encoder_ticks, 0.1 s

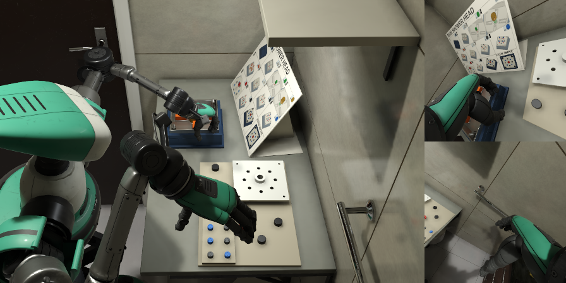R joints 137 52 -64 87 -91 116 -145, 439 -272 485, 0 0 -100, 100 0 0, 96, tips 15 -12 123, 21 106 124, 4 106 125, -13 107 122, -28 104 102. L joints 89 92 -76 135 55 -92 87, 423 378 108, 1 2 -100, -70 -71 -2, 42, tips 15 -18 124, 23 -75 126, 7 -75 125, -10 -40 66, -21 -39 60. Torso joints 206. Base. Camera 427 -762 1154, 1 72 -69, 100 -1 1
3603,2638,1315,3043,1011,3362,402,96,15,-12,123,21,106,124,4,106,125,-13,107,122,-28,104,102,3064,3093,1188,3587,2669,1005,3040,42,15,-18,124,23,-75,126,7,-75,125,-10,-40,66,-21,-39,60,206,0,0,2048

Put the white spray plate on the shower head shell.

3603,2638,1315,3043,1011,3362,402,96,15,-12,123,21,106,124,4,106,125,-13,107,122,-28,104,102,3058,3030,1193,3551,2663,1046,2974,42,15,-19,124,23,-75,126,7,-75,125,-10,-40,66,-21,-39,60,206,0,0,2048
